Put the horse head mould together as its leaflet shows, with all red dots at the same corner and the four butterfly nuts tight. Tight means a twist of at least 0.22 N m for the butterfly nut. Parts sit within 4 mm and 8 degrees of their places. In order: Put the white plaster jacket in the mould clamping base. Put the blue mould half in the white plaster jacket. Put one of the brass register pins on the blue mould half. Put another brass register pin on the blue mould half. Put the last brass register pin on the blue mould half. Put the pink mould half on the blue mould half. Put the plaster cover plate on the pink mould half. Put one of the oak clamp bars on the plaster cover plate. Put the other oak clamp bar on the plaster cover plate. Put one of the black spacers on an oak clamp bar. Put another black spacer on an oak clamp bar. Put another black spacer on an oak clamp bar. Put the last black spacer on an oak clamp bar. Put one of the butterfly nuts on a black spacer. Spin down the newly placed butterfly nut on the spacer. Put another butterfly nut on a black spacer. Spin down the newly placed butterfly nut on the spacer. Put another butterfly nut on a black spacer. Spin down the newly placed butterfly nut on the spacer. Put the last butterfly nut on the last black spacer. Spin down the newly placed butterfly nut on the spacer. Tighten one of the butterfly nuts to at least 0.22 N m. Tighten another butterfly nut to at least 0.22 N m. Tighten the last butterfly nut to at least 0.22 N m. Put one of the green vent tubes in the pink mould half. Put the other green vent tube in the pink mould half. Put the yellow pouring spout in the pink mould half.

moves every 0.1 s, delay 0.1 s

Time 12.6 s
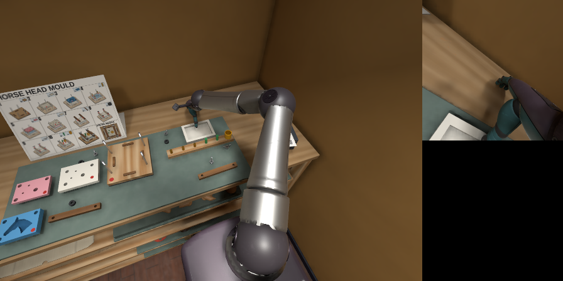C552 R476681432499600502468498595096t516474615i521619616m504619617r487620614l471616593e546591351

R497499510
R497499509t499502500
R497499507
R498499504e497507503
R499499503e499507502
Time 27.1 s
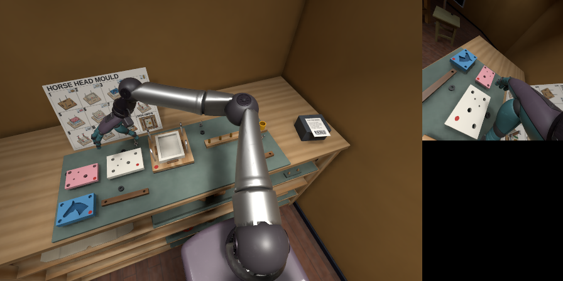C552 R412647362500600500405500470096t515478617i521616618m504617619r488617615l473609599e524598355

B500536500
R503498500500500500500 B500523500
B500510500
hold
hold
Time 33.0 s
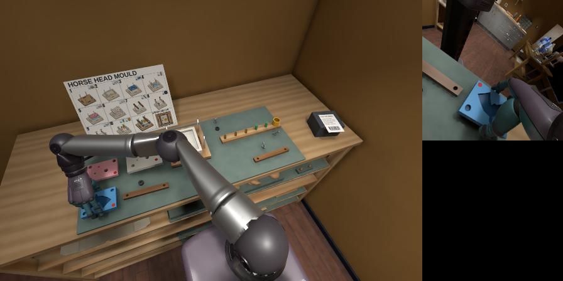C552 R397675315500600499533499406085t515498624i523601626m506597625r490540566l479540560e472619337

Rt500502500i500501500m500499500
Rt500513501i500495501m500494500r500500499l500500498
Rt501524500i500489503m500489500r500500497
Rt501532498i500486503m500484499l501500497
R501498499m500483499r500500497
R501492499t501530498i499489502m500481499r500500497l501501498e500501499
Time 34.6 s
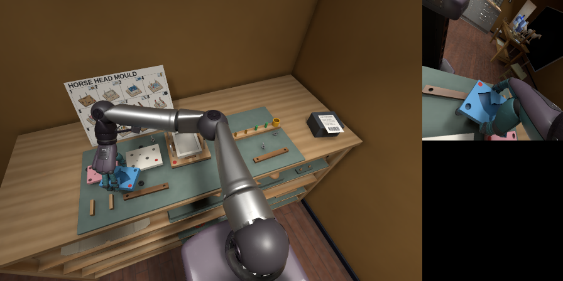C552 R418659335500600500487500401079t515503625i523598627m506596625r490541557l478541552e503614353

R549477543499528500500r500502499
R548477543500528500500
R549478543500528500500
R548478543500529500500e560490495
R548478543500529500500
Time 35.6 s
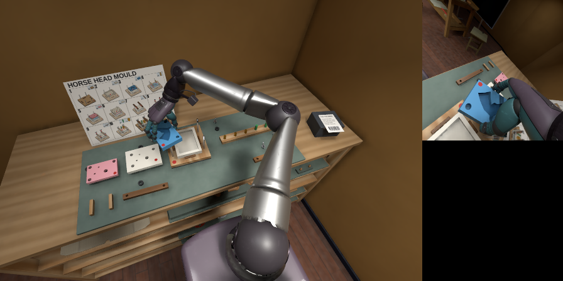C552 R460639374499600499415499447078t515503625i523598627m506596625r490543556l478542551e558602350

R544498539500526500500e535497484
R531514528500519500500e525505489
R518526515500511500500
R506529505
R502524501
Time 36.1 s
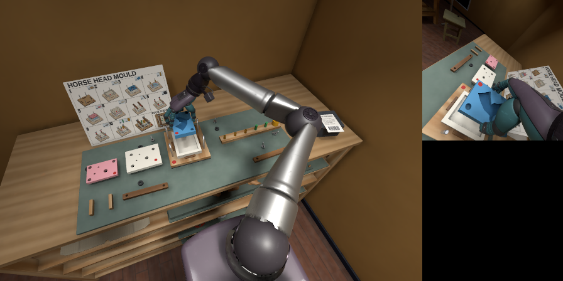C552 R472645385499600499405499470078t515503625i523598627m506596625r490543556l478542551e568604345

R500514499
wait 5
R500499499
hold
hold
R500507499
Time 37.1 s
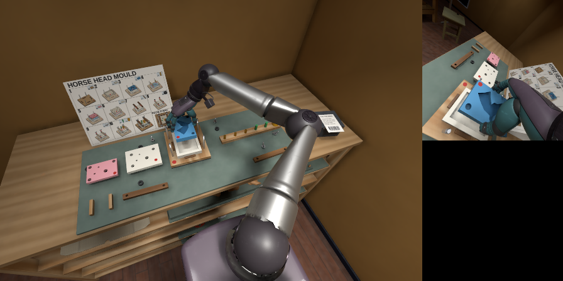C552 R472648385499600499405499470078t515503625i523598627m506596625r490543556l478542551e569606345

R501516499
R501530499499500500500e500520502
R502538499
R501537500
R501530499
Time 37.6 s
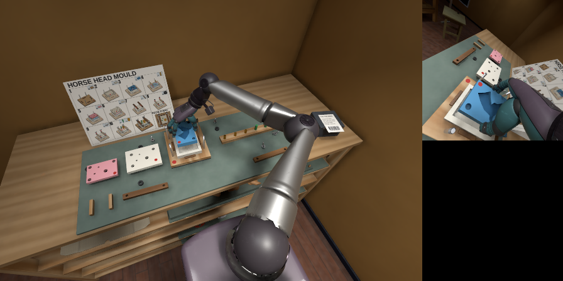C552 R472659385499600498405499470078t515503625i523598627m506596625r490543556l478542551e569611346

R500520499
R500513499
R500507499500499500500
hold
hold
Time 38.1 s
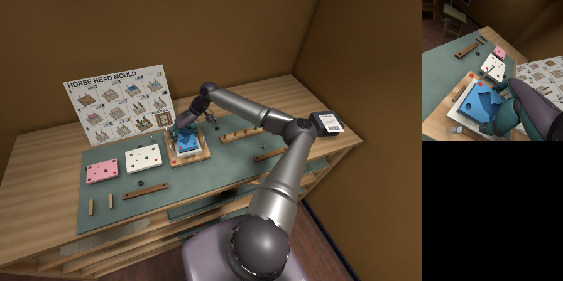C552 R472667385499600498405499470078t515503625i523598627m506596625r490543556l478542551e569615346

hold
R500499499
R500500499
R500502499
R500505499
R500507499
R500508499
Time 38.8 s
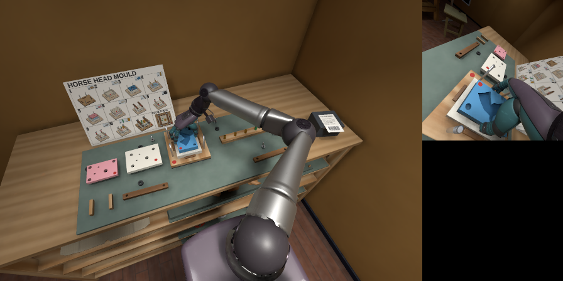C552 R472668385499600498405499469078t515503625i523598627m506596625r490543556l478542551e569616346

hold
hold
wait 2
R501500499t500515500i500495501m500490500
Rt501500500i500499500m500499500
Rt500498500i500502499m500502500
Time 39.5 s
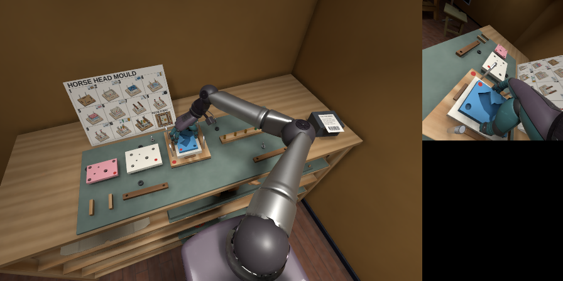C552 R472670385499600498405499470079t515503625i523598627m506596625r490543556l478542551e569617346

Rt500496500m500504500
Rt500489499i500504499m500509500r500499502l500499501
Rt500488498i500505499m500509500r500497503l501497503
Rt500492499i500505499m500508500r500499505l500499504
Rt500498500i500501500m500500499r500499503l500499503
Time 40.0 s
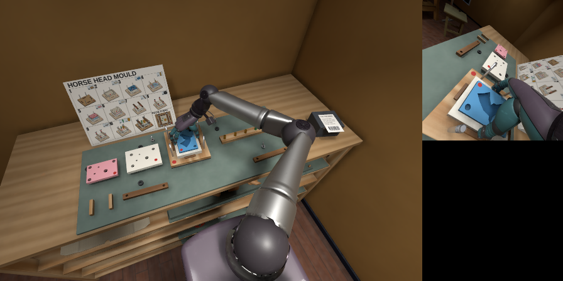C552 R472670385499600498405498469096t515492624i523602625m506605625r490542557l478541552e569617346

R500495499m500497500r500500502l500501504
R500488499502500499500m500496500r500501504l501499505
R499484499r500501504e500494500
Re500496500
Rr500500502
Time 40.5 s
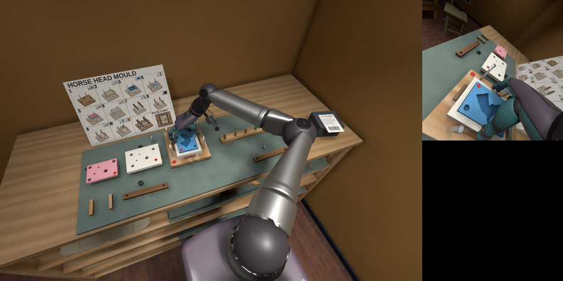C552 R472667385500600500405500469096t515490624i523603625m506604625r490542564l479539559e569615346

Rr500499501
hold
Rr500499501
hold
Ri499500500m499493500
Rt500499500i496501500m498475495
Rt500498499i494502499m499451476
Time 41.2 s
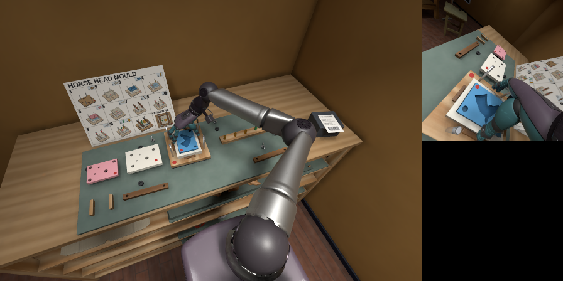C552 R472667385500600500405500470096t515490624i523603625m506602625r490540566l479539559e569616346

Ri493502499m501449455
Rm501467459
Rm501489476
Rm500497493
Rt500499500m500499494
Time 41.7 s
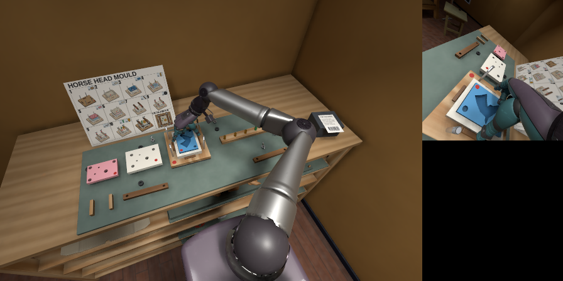C552 R472667385500600500405500470071t515489623i515604624m506544580r490540566l479539559e569616346

hold
hold
hold
R501488499t500505501i500495501
R505478500500502500500t500512501i500488501
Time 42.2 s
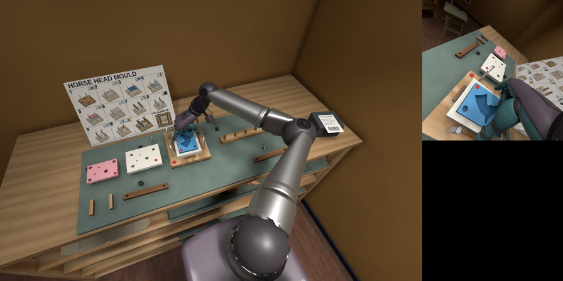C552 R472667385500600500405500469071t515488623i515604624m506543574r490540566l479539559e569616346

R522472503500509500500i500488501
R544476507500519500500t500513500i500492499e536485476
R564486512500527500500t500513500i500491499e551490463
R574495514500532500500t500514500i500489500e554493456
R578502515500533500500t500513500i500487500e552492451
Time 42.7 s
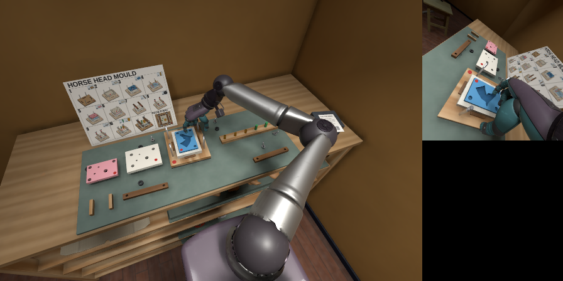C552 R487658388500600500400500491043t515507624i515587625m506543574r490540566l479539559e579609339

R576508514500533500500t500512500i500488500e545493452
R566516512500528500500t500510500i500488500e536499458
R550523509500521500500t500509500i500489500e525504469
R529527505500513500500t500508500i500495500e514511483
R513526502t500502500i500496500
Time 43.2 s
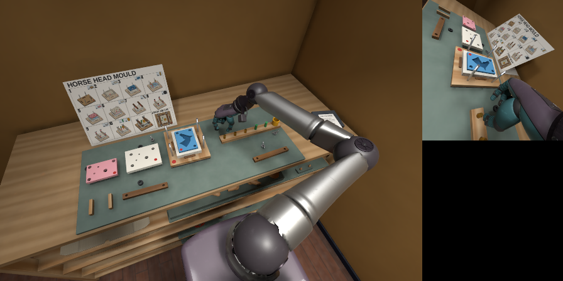C552 R515664394499600500406499533016t515524624i515568625m506543574r490540566l479539559e598609320

R504517499t500503500
Ri500496499
R500502498t500506499i500492498m500500497r500500497l500500498
Rt500501500i500498500m500500501r500499500l501500500
R499500499t500505499i500496499m500500499r500500499l500500499
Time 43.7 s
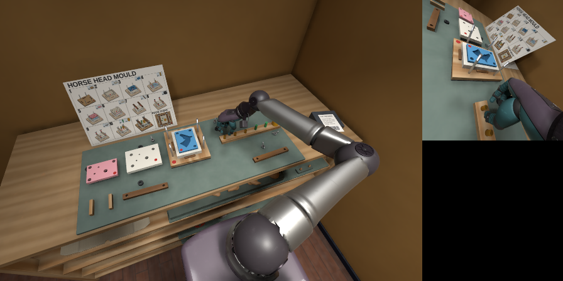C552 R517669394500600500406500535009t515528624i516563624m506543572r490540565l479539559e599611319

Rt500498500i500504501m500500502r500500502l500500501
hold
Ri499504501
R499499499
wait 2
R499502499
R499505499
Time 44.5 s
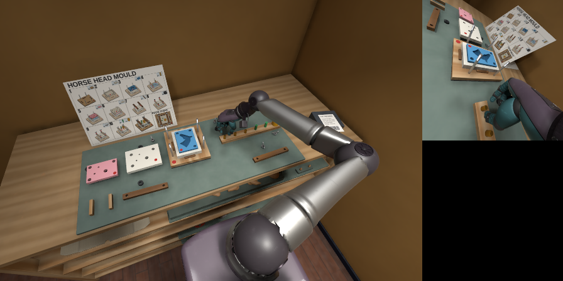C552 R516669395500600500406500535012t515527624i515566625m506543574r490540566l479539559e598611319

R499509499
R499510499
R499513499
R500513499
R500510499
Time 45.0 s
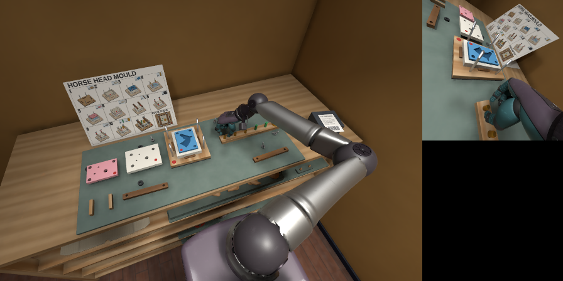C552 R516674395499600500406500535012t515527624i515566625m506543574r490540566l479539559e598613320

R500505499
hold
hold
hold
Rt500504501i501495500
hold
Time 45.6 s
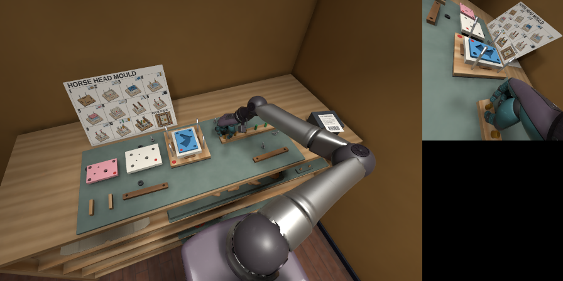C552 R516676395500600500406500535012t515527624i515566625m506543574r490540566l479539559e598614320

Rt500504500i500495500
Rt500506500i500495500
Ri500495500
Rt500504500i501494500
Rt500501500
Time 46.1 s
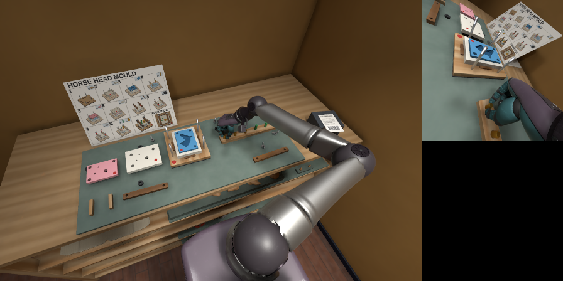C552 R516676395500600500406500535002t515534625i516558626m506543574r490540566l479539559e598614320

Rt500505498i501495498m500500499r500500499
Rt501509497i501493497m500500497r500500497l501500498
hold
R500496499t501509498i501493498m500500497r500500497l501500497
R500489499t500508498i501492498m500500497r500500497
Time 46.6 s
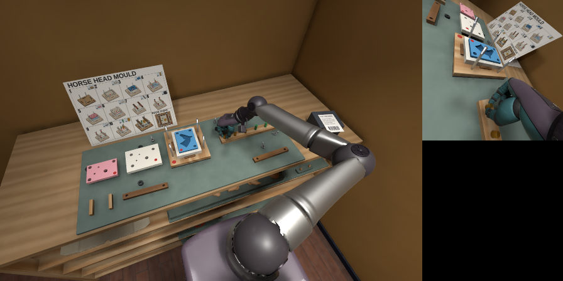C552 R516676395500600500406500535000t515535624i516557625m506543571r490540563l479539557e598614320

R499478499m500500497r500500497l500500497e501491498
R499467498m500500497r500500497e499486500
R491458494e498478500
R479451488t501508498m500500497r500501498l500501498e495470502
R465449481e491466505
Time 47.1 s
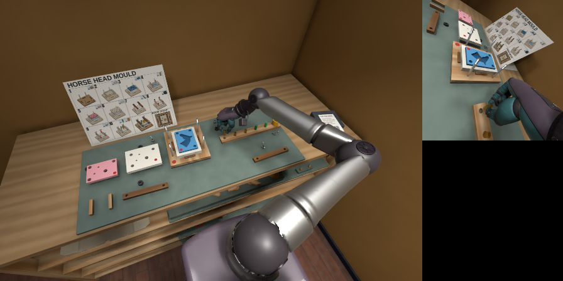C552 R515664394500600500406500535000t515535624i516557626m506544568r490540560l479539554e598609319

R455449475e488464507
R450451472m500501498r499501499l500501499e484463509
R448453471e481462510
R447464470e479466511
R448481470e477473514
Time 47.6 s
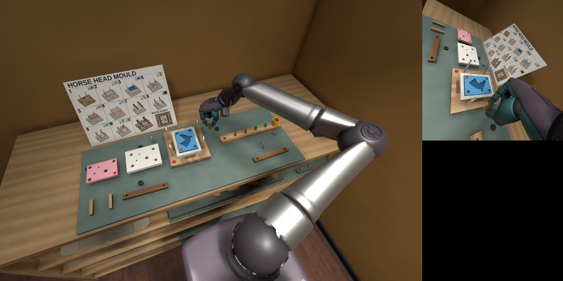C552 R494642383500600500406500535001t515535625i516557626m506545565r490542558l478541552e591591323

R457506475e481486514
R472531484e488500513
R487545492e495512511
R496547497e499517509
R500539498e500516507
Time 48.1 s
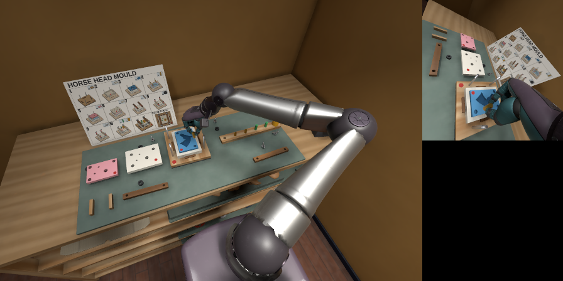C552 R482651376500600500406500535001t515535625i516557626m506545565r490542558l478541552e587588327

R500530498
R500519498
hold
hold
hold
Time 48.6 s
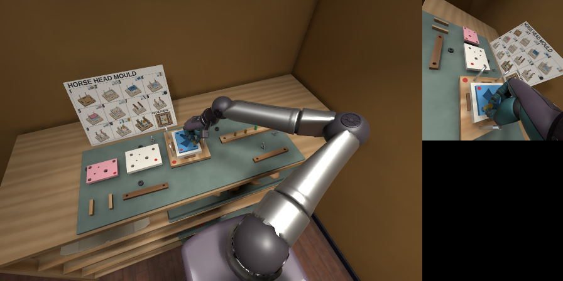C552 R482661376500600500406500535001t515535625i516557626m506545565r490542558l478541552e586593329

hold
hold
hold
R501499500
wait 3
R501502499501500502500
R501504499502500505500
R502507499
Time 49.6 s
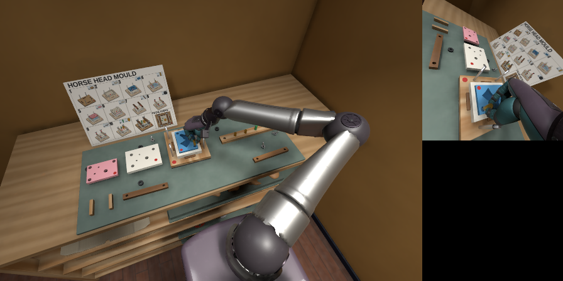C552 R482662376499600500406499535001t515535625i516557626m506545565r490542558l478541552e588595329

R501508499
R500510498
R499511498
hold
R500504499
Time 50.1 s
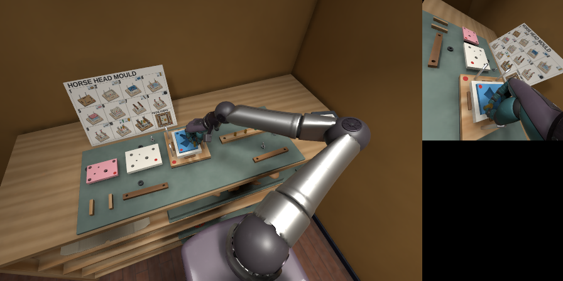C552 R483665376495600501406495535001t515535625i516557626m506545565r490542558l478541552e589597329

hold
hold
R500499499
hold
Rt501504499i501496499
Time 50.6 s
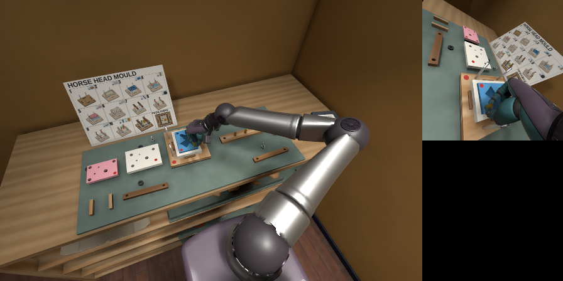C552 R483667376495600502406495535001t515535625i516557626m506545565r490542558l478541552e588597329

Rt500501500i500499500
Rt500498500i500502500
Rt500496500i499504500
Rt500491499i499509499m500500502r500500502l500500502
Rm500499505r500499504l500500503
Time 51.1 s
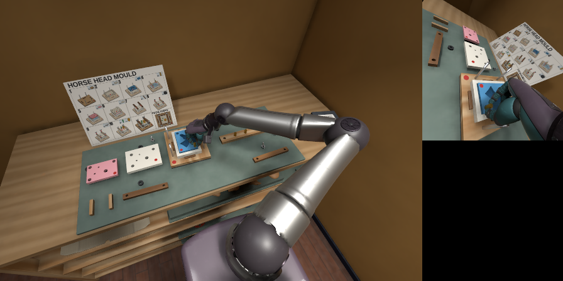C552 R483666376495600502406495535005t515532625i516560626m506545565r490542558l478541552e588597329

Rt500496500m500500504r500500504l500499503
Ri500501500m500499506r500500504l500500503
R500494499m500500505
R500484499t500501500m500499504r500500502l500500502e502498497
R500467499m500500502r500500502
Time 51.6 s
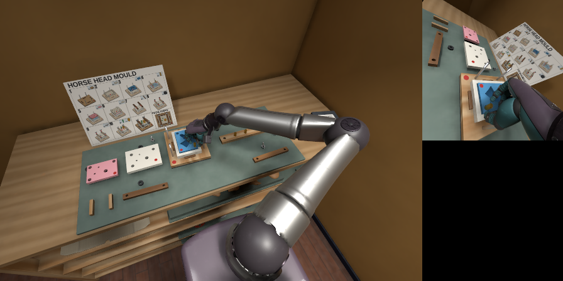C552 R483666376495600501406495535013t515527625i515567625m506543571r490541563l478541557e588597329

R500450499m500500501
R508443503m500500501l501500501e504483489
R522447510r500499501e509491486
R538468518499500499500e516505484
R551495524l500499501e519518484
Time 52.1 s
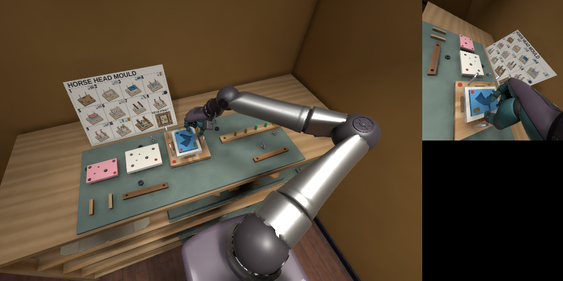C552 R485648378495600502406495535013t515527624i515566625m507543574r490541565l478540558e590591325

R558519527499500498500e520527485
R561532528e519532486
R561536528499500498500e516533488
R560536528499500498500e513533490
R557535526
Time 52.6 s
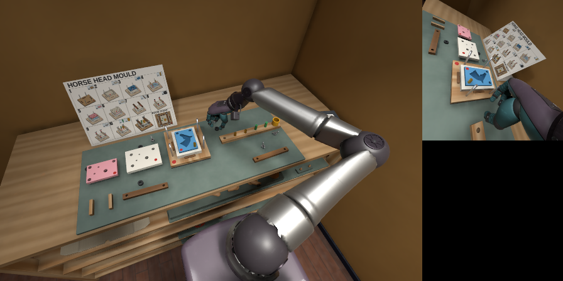C552 R508653389497600501406497535013t515527624i515566625m507543574r490540566l478539559e598602318

R550532523500500498500
R539528517500500498500l501500500
R525524511
R514517506
hold
